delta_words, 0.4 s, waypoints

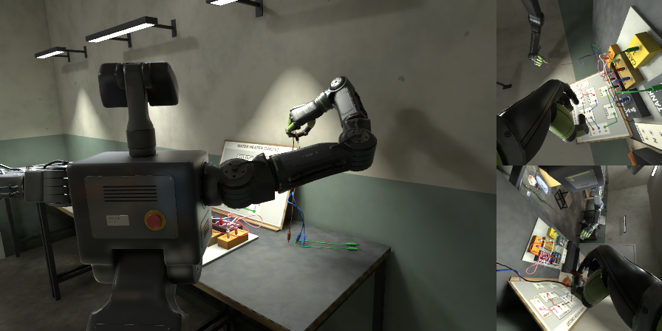R 157 150 1157, -26 76 60, -93 -2 -37, 1, tips 19 34 107, 19 55 108, 7 45 63, -10 43 56, -22 41 51. L -354 327 1219, 43 44 79, -90 13 42, 12, tips 18 -28 107, 17 -66 108, 6 -43 74, -10 -40 66, -22 -39 59. Base. Camera 564, -1 21 98, 100 4 0

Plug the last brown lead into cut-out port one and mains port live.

R right 2 up 82 away 3 tipaway 7 cw 7 tipleft 2 close 1t502513492i503489493m500500501r500499501l500500500 L right 0 tipaway 0 open 1t500501500i500499500m500500500r500500500l500500500 B500500500
